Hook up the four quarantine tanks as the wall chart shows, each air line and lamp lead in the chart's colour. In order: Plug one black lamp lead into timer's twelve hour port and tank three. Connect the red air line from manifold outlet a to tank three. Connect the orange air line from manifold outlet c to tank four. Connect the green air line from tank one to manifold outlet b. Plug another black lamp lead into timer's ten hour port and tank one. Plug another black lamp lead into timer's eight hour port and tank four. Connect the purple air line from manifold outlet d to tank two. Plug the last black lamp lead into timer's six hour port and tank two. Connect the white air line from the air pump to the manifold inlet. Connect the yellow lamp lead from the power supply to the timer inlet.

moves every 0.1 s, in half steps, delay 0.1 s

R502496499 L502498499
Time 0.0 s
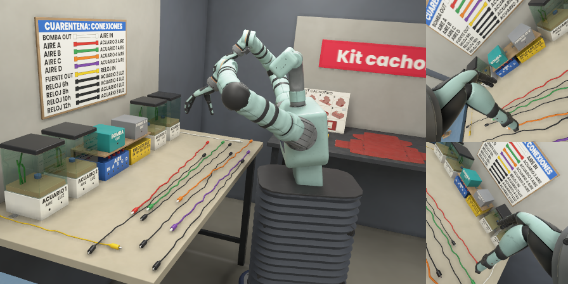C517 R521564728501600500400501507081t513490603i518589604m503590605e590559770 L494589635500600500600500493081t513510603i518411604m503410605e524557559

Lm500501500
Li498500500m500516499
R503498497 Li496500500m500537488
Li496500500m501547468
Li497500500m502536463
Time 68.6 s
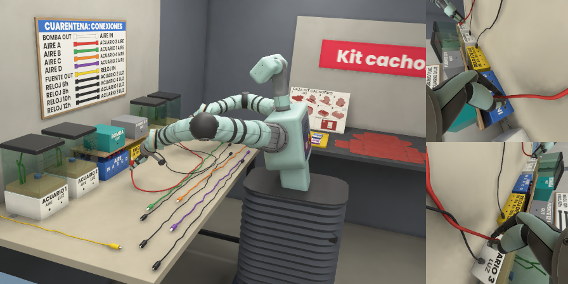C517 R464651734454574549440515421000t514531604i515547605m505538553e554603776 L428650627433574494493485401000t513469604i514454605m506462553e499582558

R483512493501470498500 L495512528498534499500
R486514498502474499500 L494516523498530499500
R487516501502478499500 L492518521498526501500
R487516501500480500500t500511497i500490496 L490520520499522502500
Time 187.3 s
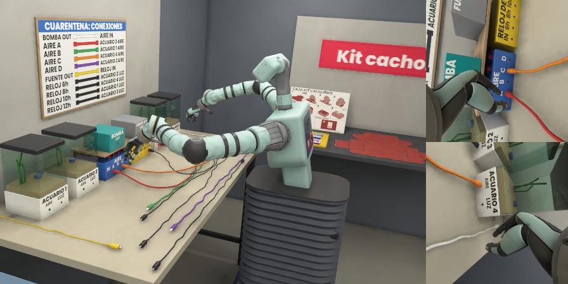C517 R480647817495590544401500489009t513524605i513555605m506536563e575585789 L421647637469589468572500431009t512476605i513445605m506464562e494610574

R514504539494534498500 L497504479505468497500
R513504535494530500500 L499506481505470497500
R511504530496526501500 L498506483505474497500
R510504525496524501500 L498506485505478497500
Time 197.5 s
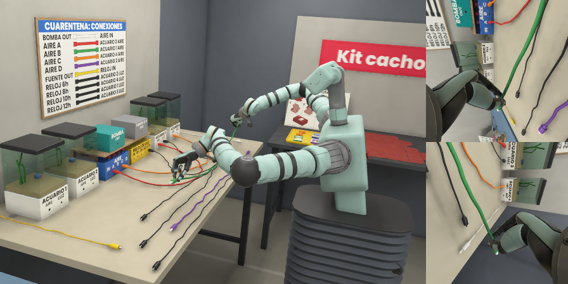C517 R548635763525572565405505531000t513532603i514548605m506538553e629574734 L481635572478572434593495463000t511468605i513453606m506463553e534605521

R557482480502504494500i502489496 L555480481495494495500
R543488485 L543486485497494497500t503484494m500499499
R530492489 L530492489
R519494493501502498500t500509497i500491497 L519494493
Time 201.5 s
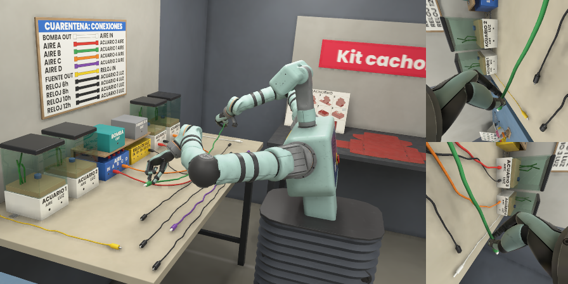C517 R518633742529570565406508533000t513533604i513549605m506537555e597574718 L451632550482570431594492467000t511469605i513453606m506463555e495599500

B544541500
B540537500
B535532500
B529526500
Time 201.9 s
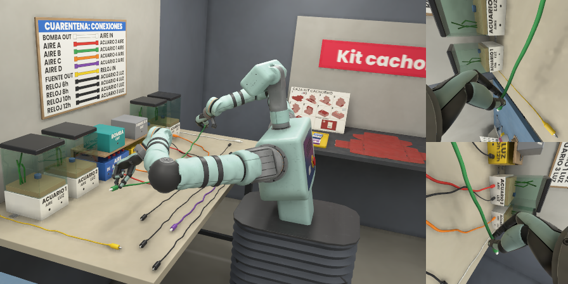C517 R495632732529570565406508533000t513533604i513549605m506537555e576574708 L428633540482571432594492467000t511469605i513453606m506463555e472599490

B521520500
B513512500
hold
hold
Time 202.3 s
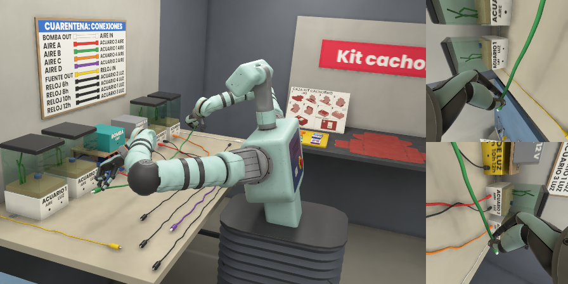C517 R487632729529570565406508533000t513533604i513549605m506537555e568574705 L420633537482571432594492467000t511469605i513453606m506463555e464599486

hold
hold
hold
hold
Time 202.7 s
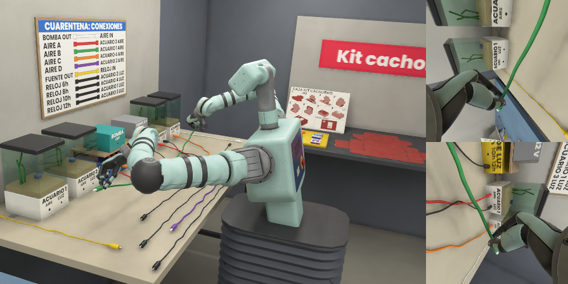C517 R489632730528570565406508533000t513533604i513549605m506537555e568574705 L421632538482570431594492467000t511469605i513453606m506463555e465599487

hold
hold
hold
hold
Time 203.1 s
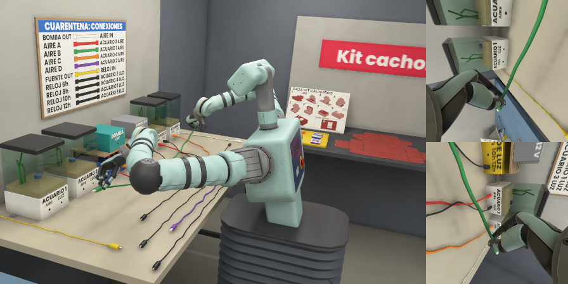C517 R488632729529570565406508533000t513533604i513549605m506537555e568574705 L421632538482570431594492467000t511469605i513453606m506463555e465599487

hold
hold
hold
hold
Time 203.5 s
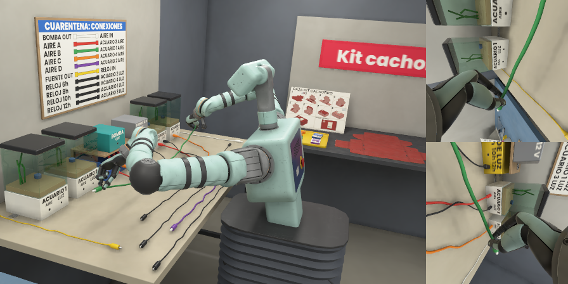C517 R488633729529570565406508533000t513533604i513549605m506537555e567574705 L421633538482570431594492467000t511469605i513453606m506463555e465599487

hold
hold
hold
Re499510504
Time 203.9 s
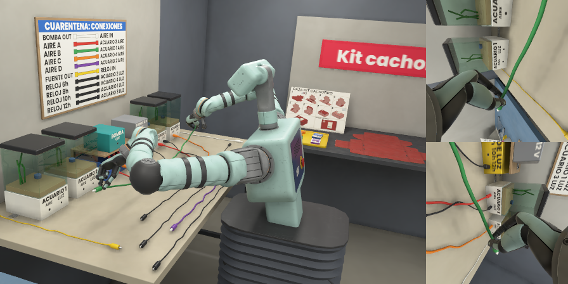C517 R488633729529570565406508533000t513533604i513549605m506537555e567574705 L421632538482570431594492467000t511469605i513453606m506463555e465599487

Re500524508
Re500526508
Re500528508
Re498528508
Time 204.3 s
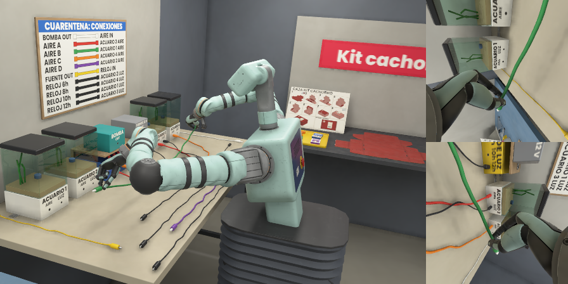C517 R488633729529570565406508533000t513533604i513549605m506537555e569580707 L421632538482570431594492467000t511469605i513453606m506463555e465599487

Re500522506
Re498522506
Re500526506
hold
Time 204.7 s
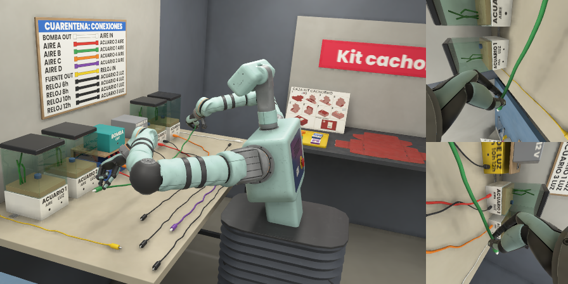C517 R488632729529570565406508533000t513533604i513549605m506537555e570585708 L421632538482570431594492467000t511469605i513453606m506463555e465599487

hold
hold
hold
R497496489 L499498489
R492496475 L493498480
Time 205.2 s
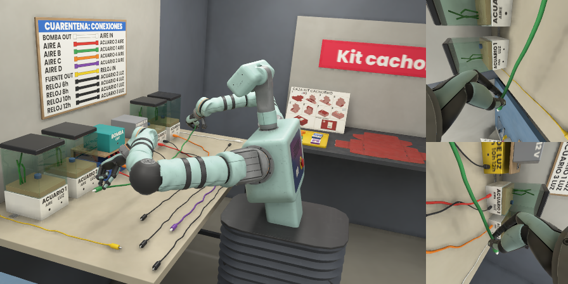C517 R488632729529570565406508533000t513533604i513549605m506537555e569585708 L421632537482570431594492467000t511469605i513453606m506463555e465600486

R483496456 L487496463
R475498437 L479498447
R468498419e434520499 L472500428
R461498407 L466500416
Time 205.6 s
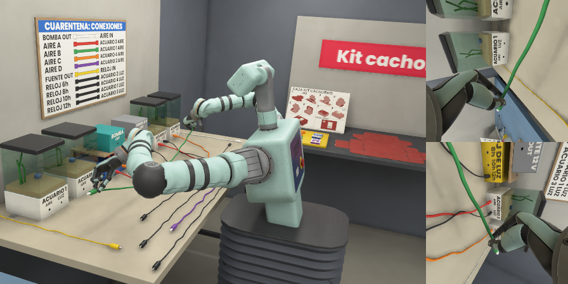C517 R483633718529570565406508533000t513533604i513549605m506537555e560588708 L416633528482570431594492467000t511469605i513453606m506463555e470600478

R457502404500498500500 L465500414500506500500
R459504406500494500500 L466502418500514500500t503489497i502511496
R465506416498482499500 L472504433501524498500t503488496i502512495m500500499
R470508428498470499500 L480504449501532498500t503486496i502513495
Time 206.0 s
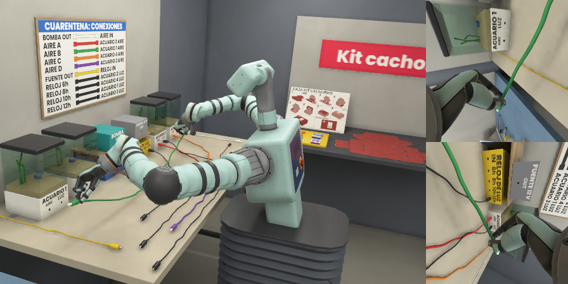C517 R474634698526570566405508529000t513533604i513549605m506537555e544591705 L408634510477571433591491460000t511469605i514453606m506463555e481596467

R474514441499464498500i501493498 L485506463502534499500t503485495i502515494m500499499
R477522453497462497500t501507498i502492498 L486512474502534499500t503484494i503516494m500499499
R476524458496462499500t501508497i502490497m500501499 L490520499501534498500t503484494i503517493
R472522459498462499500t501510497 L494524521501534498500
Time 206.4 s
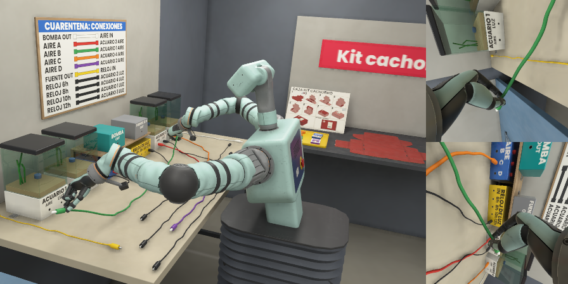C517 R467638685509571570401510502000t513532604i514549605m506537554e540595704 L404637503462571441578490438000t511468605i514453606m506462553e488592462

R470518459499462498500t501511496i501488496 L497522534501534498500
R472516459499464498500t501513495i502487495m500500499 L496520536501534498500
R472512459498464499500i502487495 L496516536501534496500t502489496i498512495
R472512459498462499500 L496516538501534496500t502492498i497509497
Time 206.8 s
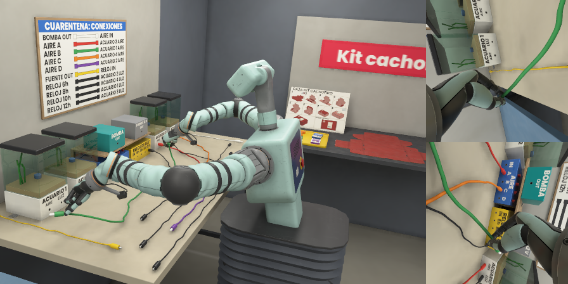C517 R459643676490571569404512475000t513533604i514548605m506538553e538599703 L402642511450572452559488420000t511467605i517453606m506462553e488594462

R472512457499462498500 L496514538499534498500m500501501
R470510459499462498500 L496512538499534498500
R470510459499464498500 L494512540501534498500
R470510459499464498500e482506489 L494510538500534500500t504489497i502512496
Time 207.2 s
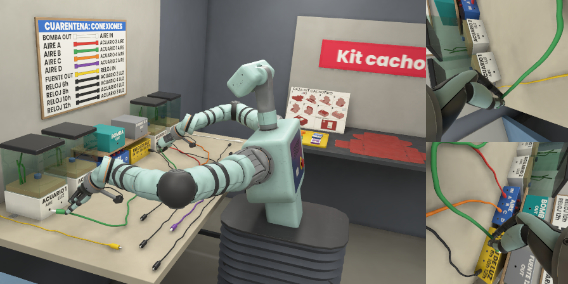C517 R451646666473572563416514448000t513533604i514548605m506538553e534602701 L400646520441573466536486408000t509468605i513453606m506463554e485597463

R470508457499462498500 L496510538499534498500t505487496i503513495m500500499
R472506457498462499500 L495508540499534498500t505486495i503515494
R472508457498464499500 L497508541498534499500t505484495i502516494m500499499
R470506459501464498500 L495504540498534499500t504483494i501517493
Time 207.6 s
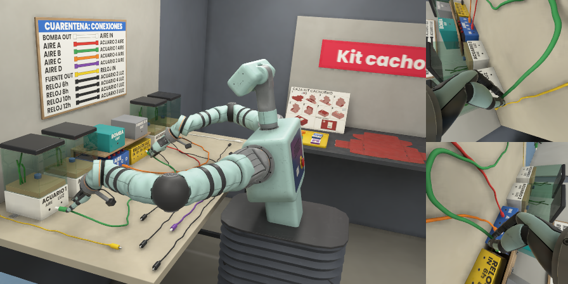C517 R443648656458573553434515427000t513533604i514548605m506538553e530603699 L398649529435574482511485402000t510467605i515453606m506463553e481601467

R470504457501462498500 L496504538498534499500
R470502457501464498500 L496506536498532499500
R471506461501466498500 L493510533498528499500
R469514467501470498500 L488516528498526499500
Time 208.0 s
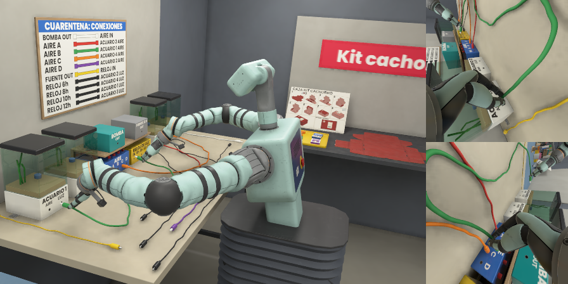C517 R435650646446574540457517411000t513533604i514548605m506538553e524604694 L396651538433574497486484402000t510467605i516453606m506462553e476607471

R467522477500476500500 L484522523498522499500e475530533
R465530484500482500500 L481528518500516500500e477528531
R471530494500490500500 L484526512500508500500t504486495i500515494
R481526501 L487520509499504502500t504487496i500514495
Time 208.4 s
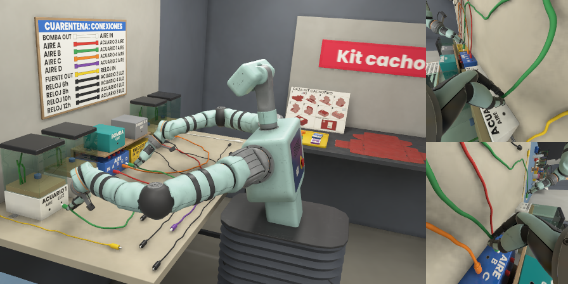C517 R427657641441575531472517405000t513533604i514548605m506538553e518608689 L392657543434575507472484405000t510467605i516453606m506462553e472613477

R489516501499498502500 L492512506t503491497i500510497
R495510503t500509497i501491497 L497506503m500500501
Rt500505498i501495498 L499500502t504490497m500501501
Rm500500501
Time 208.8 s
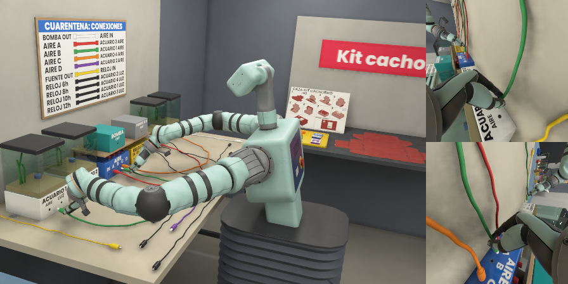C517 R424661642441575530474517405000t513532604i514548605m506538553e517611688 L390661544433574507471483406000t509469605i514454606m506462553e471615479

hold
hold
hold
hold
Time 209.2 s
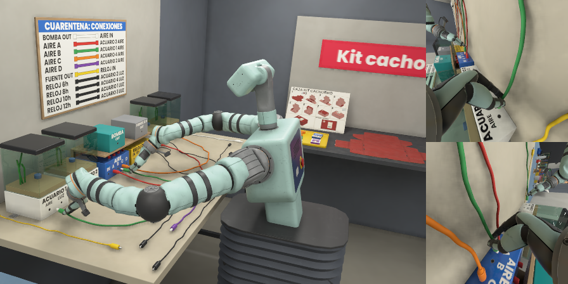C517 R424660642440574530473517405000t513532604i514548605m506538554e517611688 L390661544433574507471483406000t509469605i514454606m506463554e471615479

hold
R503496503 L504494501
hold
R504498501
hold
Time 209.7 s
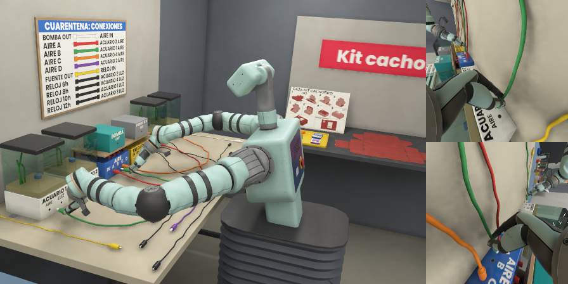C517 R424661642440574530473517405000t513532604i514548605m506538554e517611688 L390660544433574507471483406000t509469605i514454606m506463554e471615479

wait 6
Rm500499501
hold
Rm500500501
hold
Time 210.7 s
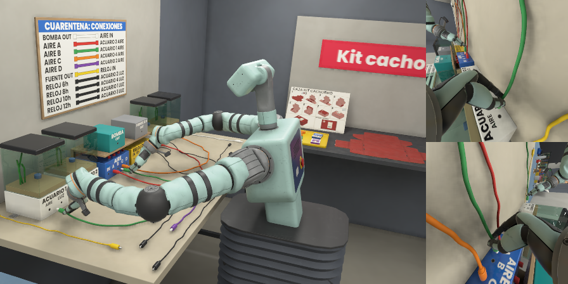C517 R424661642440574530473517405000t513532604i514548605m506537555e517611688 L390660544433574507471483406000t509469605i514454606m506463554e471615479

hold
hold
hold
hold
R500500508 L495498497
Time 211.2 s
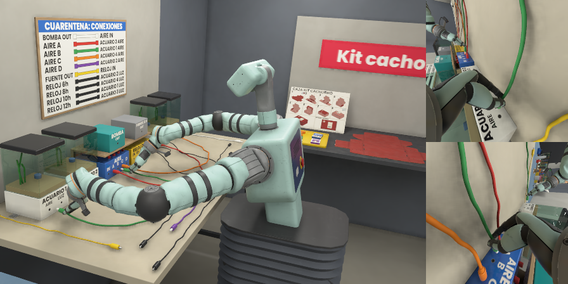C517 R424661642440574530473517405000t513532604i514548605m506537555e517611688 L390660544433574507471483406000t509469605i514454606m506463554e471615479

R493504517 L488500493
R488504522 L481498495
R484504521 L478498496
R488500513 L485498500498500499500
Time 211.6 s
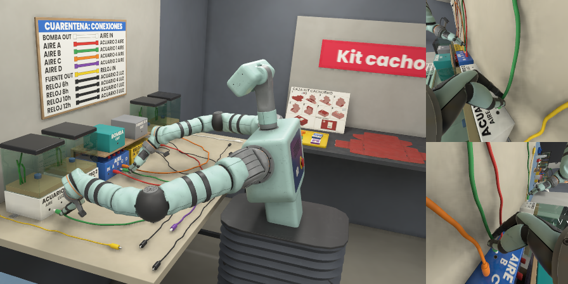C517 R422662645440574530474517405000t513532604i514548605m506537555e517612687 L387661543433574507471483406000t509469605i514454606m506463554e469616481

R495498505 L493496502
R498496501 L497496505
R496494501500502500500 L497496505
R494494500501506496500t500507498i500493498 L498496506500494500500
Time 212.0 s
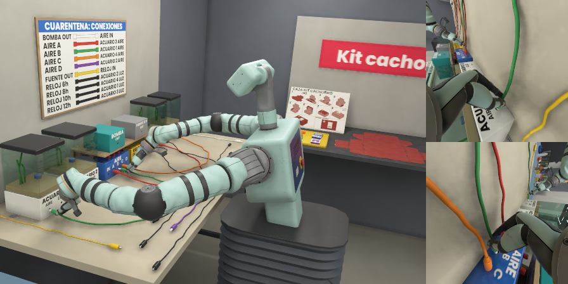C517 R420662647441575530473517405000t514532604i514548605m506537555e516612686 L384661543434575507471483406000t509469605i514454606m506463554e467617484

R494494498500510494500t500509498i501491498m500500499 L500496508499488498500
R494492498498512493500t500510497i501490497m500500498 L502494509499486498500
R494492498498512491500t499511497i501488496 L502494509499486498500
R492494498496512491500t499513496i502487495 L502496509499488498500t504487496i502511496m500500501
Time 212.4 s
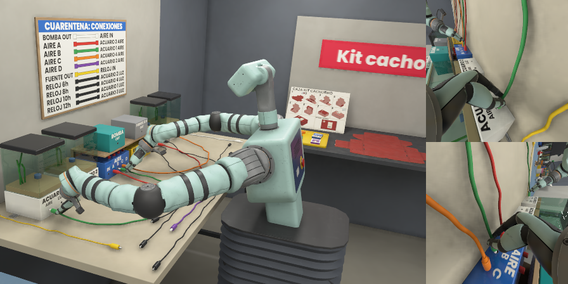C517 R419661646447578533468518407000t515533604i514549606m506537554e513610684 L384661544434575501479482404000t510469605i514454606m506463554e467615485

R492494500496512491500t499513495i502486494 L500496508499488498500t504489497i501510497
R493496504499508496500t499513495 L498496508
R493498504 L497496505t503488497
R492498506 Lt503486496i501512496m500500499
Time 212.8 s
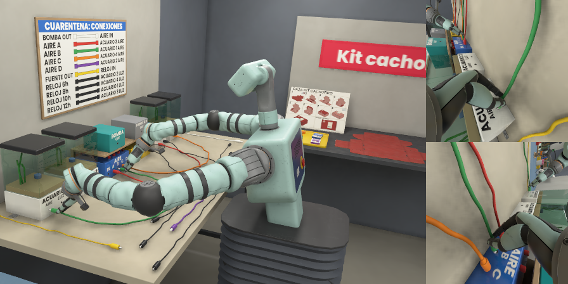C517 R419660645453581535463518409000t515534604i513549605m506537553e511609682 L384660545436576496485482403000t510469605i514454606m506463555e466614486

L497500503t504484495i502513495
L497500503t504483495i503514495
Lt504481494i503516494m500499499
R496500507 Lt504480493i502517493
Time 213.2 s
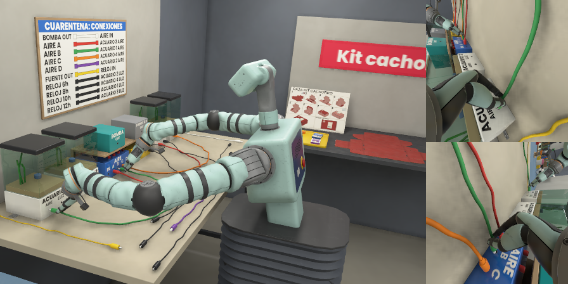C517 R419660645453581535463518409000t515534604i513549605m506537553e511609681 L383660545436576496485482403000t511469606i516454606m506463554e466614486

R503500505 Li501518493
R510500503
R517496498
R524492494t499510496i502487495 L500496500500500500500
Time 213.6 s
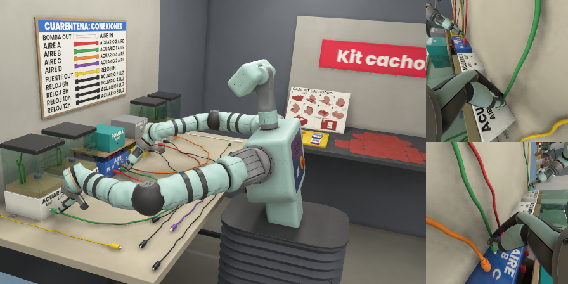C517 R420661645453581536462518409000t515534604i513549605m506537553e512609683 L383661546436576496485482403000t510469606i514455606m506462553e466614486

R522488494t499506498i502491497e504488507
R514490495t498505499i501492498 L502496501
R507494498m500500501 L502498501500500500500
hold
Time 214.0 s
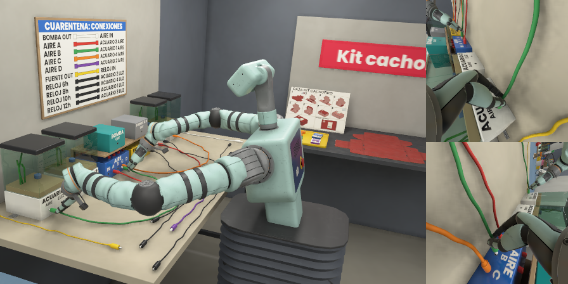C517 R423659644453581536462518409000t515533604i513549606m506537553e514607685 L383660545436576496485482403000t510469606i514455606m506462553e466614486

Rt499506498
hold
hold
R499500502
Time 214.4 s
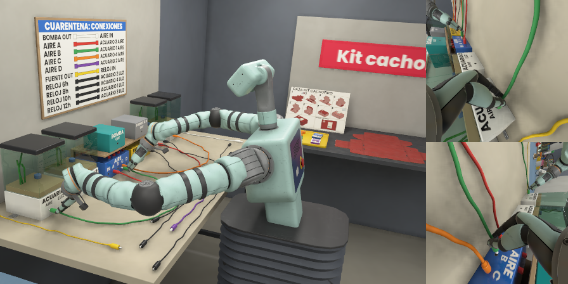C517 R423659644453581536462518409000t514533605i513549606m506537554e514607685 L383661545436577496485482403000t510469606i514455606m506462553e466614486

R495506503 Lt504484495i502513495
R491506502 Lt503488497i501509497
R489502503
R493500504 Li501509497m500501501
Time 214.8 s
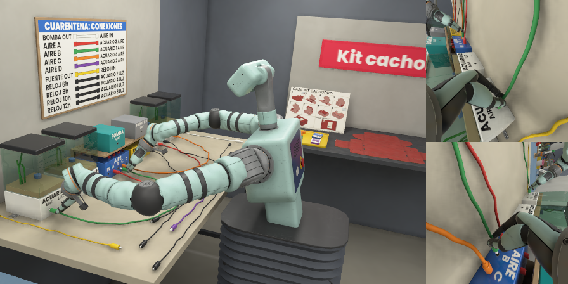C517 R421661644453581535462518409000t514533605i513549606m506537554e512608683 L383661545436577496485482403000t510470606i514455606m506462553e466614486

R495498505 Lt503486496
R497496503
R497494503500500500500
R496494507497494495500
